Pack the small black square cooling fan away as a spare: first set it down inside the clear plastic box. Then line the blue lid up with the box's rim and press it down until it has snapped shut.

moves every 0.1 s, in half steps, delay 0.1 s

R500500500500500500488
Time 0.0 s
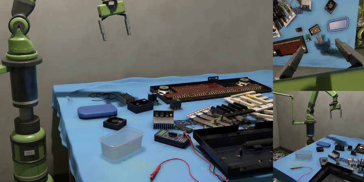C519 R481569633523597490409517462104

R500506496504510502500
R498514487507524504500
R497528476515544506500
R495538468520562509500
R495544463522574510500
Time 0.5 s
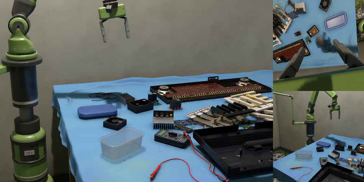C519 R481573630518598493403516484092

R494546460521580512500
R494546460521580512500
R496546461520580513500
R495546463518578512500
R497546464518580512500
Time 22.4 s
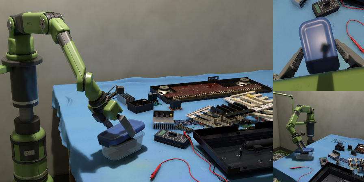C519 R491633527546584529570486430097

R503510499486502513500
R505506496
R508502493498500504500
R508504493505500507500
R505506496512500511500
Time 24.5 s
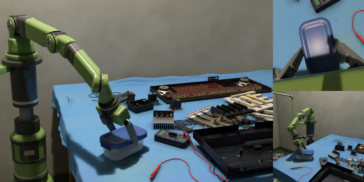C519 R493637526532589533572500430097

R498514499
R497502501
R497498501
R500494500
hold
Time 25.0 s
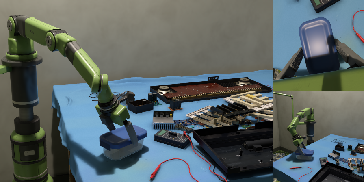C519 R493637526532589532571500430097

hold
hold
R500504500
R500510500
R500514500
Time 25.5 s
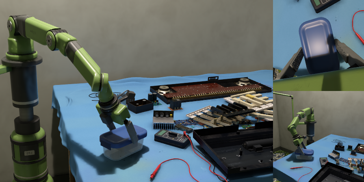C519 R493637526532589533572500430097

R498518499
R498522499
R498528499
hold
hold
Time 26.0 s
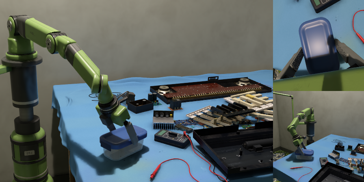C519 R493637526532589534571501430097

R500512500
R500500500
R500494500
R500492500
R501492498
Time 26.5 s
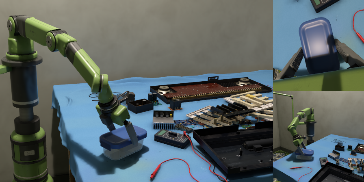C519 R493637526531589532572500430097

hold
hold
hold
R500502500
R500504500500500500510
R500504500
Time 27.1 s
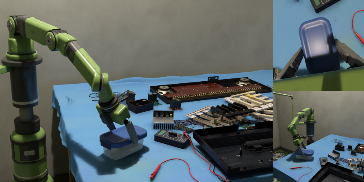C519 R493637526531589532572500430097

hold
hold
R500498500
R500478500
R496452498
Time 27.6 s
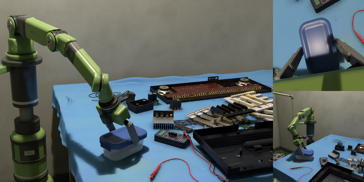C519 R493637526531589532572500430104

R488430489
R479420480
R471420470
R467428468
R471448473
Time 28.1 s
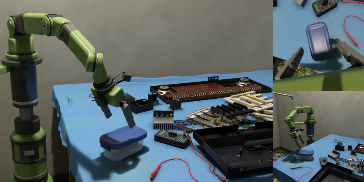C519 R487617520532589532571500430104

R483466481
R491484491
hold
hold
hold
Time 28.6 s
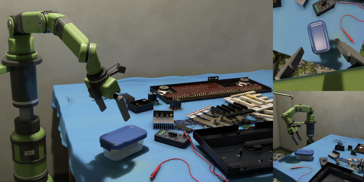C519 R485612518532589532572500430104

hold
hold
hold
hold
hold
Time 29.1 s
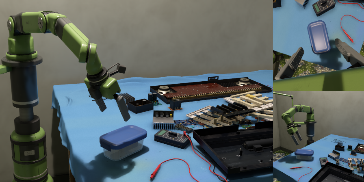C519 R485612518531589532572500430104

hold
hold
hold
hold
hold
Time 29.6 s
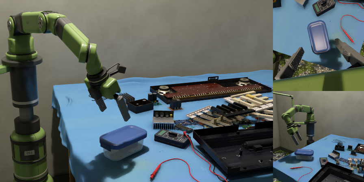C519 R485612518531589532572500430104

done
